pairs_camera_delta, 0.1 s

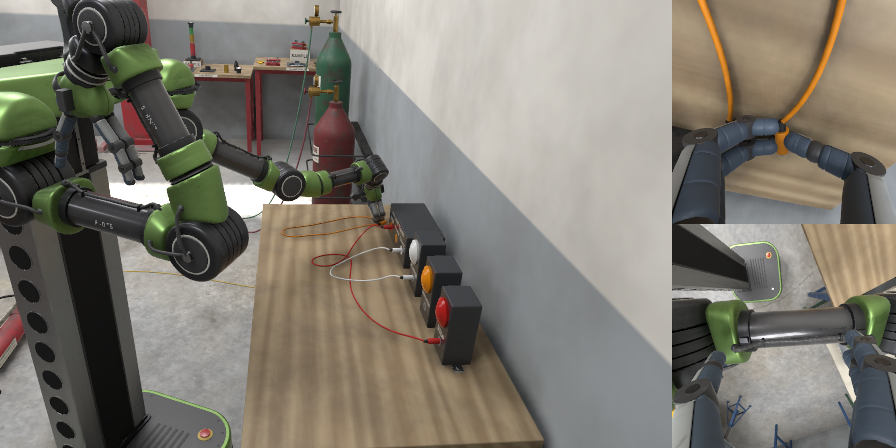R -396 -94 834, -5 90 44, 95 18 -27, 126, tips 0 -75 146, 12 74 147, -12 74 147. L 150 -17 1879, 16 89 43, -24 -39 89, 4, tips 0 8 125, 12 -12 130, -12 -12 130. Base. Camera 1614, 5 -89 -44

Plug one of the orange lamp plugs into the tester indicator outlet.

R: position x=+0 y=+0 z=+0 | L: position x=-1 y=-10 z=-7 rotation rx=+0.1 ry=+0.0 rz=+0.0 grip=-4 thumb thumb_x=+0 thumb_y=-16 thumb_z=-13 index index_x=+0 index_y=+18 index_z=-11 middle middle_x=+0 middle_y=+18 middle_z=-11 | base forward=+0 left=+0 turn_left=+0.0
